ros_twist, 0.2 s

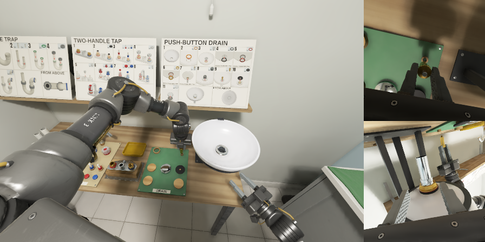R 493 -92 893, 62 79 0, -79 62 0, 56. L 604 217 849, 19 5 -98, 27 -96 0, 24. Base. Head 21 40. Camera 131 31 1472, 72 28 -64, 36 -93 0

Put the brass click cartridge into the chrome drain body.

right_twist: {linear: {x: 0.000, y: 0.000, z: 0.000}, angular: {x: 0.00, y: 0.00, z: 0.00}}
right_gripper: {position: 0.056}
left_twist: {linear: {x: -0.171, y: 0.027, z: 0.125}, angular: {x: 0.00, y: -0.01, z: 0.18}}
left_gripper: {position: 0.015}
cmd_vel: {linear: {x: 0.000, y: 0.000}, angular: {z: 0.00}}
head: {pan: 0.00, tilt: 0.00}
